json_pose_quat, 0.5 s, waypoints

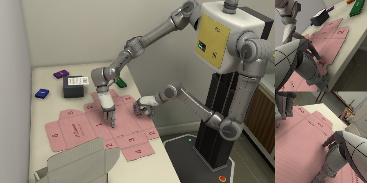R 635 -54 14, 1 2 -100, 4 100 2, 76, tips 8 -13 132, 16 111 135, 7 47 80, -11 44 71. L 454 -27 13, 11 -8 -99, -80 58 -14, 33, tips 14 -15 124, 17 -82 124, 7 -47 80, -11 -44 72. Base. Camera 1066 1034 1037, -39 -72 -58, -90 43 7
{"right": {"position": [0.635, -0.054, 0.014], "rotation": [0.006, 0.018, 1.000, 0.008], "gripper": 0.076, "thumb": [0.008, -0.013, 0.132], "index": [0.016, 0.111, 0.135], "middle": [0.007, 0.047, 0.080], "ring": [-0.011, 0.044, 0.071]}, "left": {"position": [0.454, -0.027, 0.013], "rotation": [0.031, -0.455, 0.888, -0.061], "gripper": 0.033, "thumb": [0.014, -0.015, 0.124], "index": [0.017, -0.082, 0.124], "middle": [0.007, -0.047, 0.080], "ring": [-0.011, -0.044, 0.072]}, "base": [0.000, 0.000, 0.000]}

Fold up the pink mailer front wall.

{"right": {"position": [0.633, -0.056, -0.003], "rotation": [0.001, 0.018, 1.000, -0.001], "gripper": 0.060, "thumb": [0.010, -0.001, 0.135], "index": [0.018, 0.097, 0.138], "middle": [0.006, 0.047, 0.081], "ring": [-0.011, 0.043, 0.072]}, "left": {"position": [0.460, -0.026, 0.027], "rotation": [0.032, -0.453, 0.889, -0.062], "gripper": 0.018, "thumb": [0.016, -0.025, 0.122], "ring": [-0.011, -0.044, 0.071]}}
